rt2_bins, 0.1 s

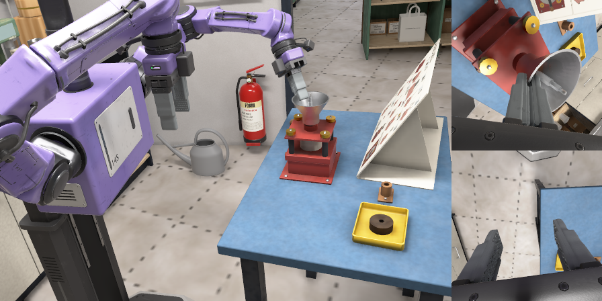R 340 -152 368, 0 0 -100, 0 100 0, 66. L 535 288 207, 35 -42 -84, 49 -68 54, 4. Base. Camera 634 -855 710, -24 83 -50, 97 22 -11

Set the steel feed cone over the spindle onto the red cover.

0 128 128 128 128 128 128 77 128 128 126 128 128 128 255 128 128 128
